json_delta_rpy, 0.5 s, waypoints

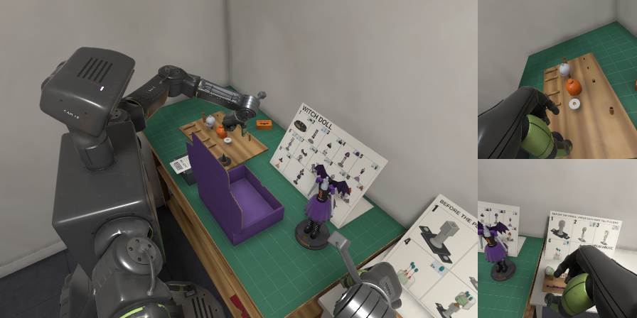R 463 -342 345, 1 48 -88, 100 0 1, 17, tips 15 24 124, 16 69 126, 6 43 75, -10 40 66, -21 39 60. L 481 449 148, 17 9 -98, 52 -85 1, 31, tips 15 -15 125, 15 -78 125, 7 -44 74, -10 -40 66, -22 -39 60. Base. Camera 142 -552 954, 24 70 -68, 94 -33 -1

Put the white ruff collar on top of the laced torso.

{"right": {"position": {"x": 0.4, "y": -0.3, "z": -0.2}, "rotation": {"roll": 0.0, "pitch": 0.1, "yaw": 0.0}, "grip": 0.17, "thumb": {"thumb_x": 0.5, "thumb_y": 0.6, "thumb_z": 0.4}, "index": {"index_x": -0.1, "index_y": 0.3, "index_z": 0.0}, "middle": {"middle_x": 0.0, "middle_y": -0.1, "middle_z": 0.2}, "ring": {"ring_x": -0.1, "ring_y": 0.0, "ring_z": 0.3}, "little": {"little_x": -0.4, "little_y": -0.1, "little_z": 0.0}}, "left": {"position": {"x": -23.6, "y": 89.0, "z": -52.0}, "rotation": {"roll": -0.5, "pitch": 1.8, "yaw": 14.8}, "thumb": {"thumb_x": 0.1, "thumb_y": -0.1, "thumb_z": 0.0}, "index": {"index_x": 0.0, "index_y": -0.1, "index_z": 0.0}, "middle": {"middle_x": -0.1, "middle_y": -0.3, "middle_z": -0.2}, "ring": {"ring_x": -0.1, "ring_y": 0.1, "ring_z": 0.0}, "little": {"little_x": 0.9, "little_y": -0.6, "little_z": -0.7}}, "base": {"forward": -0.1, "left": 0.2, "turn_left": 0.0}}
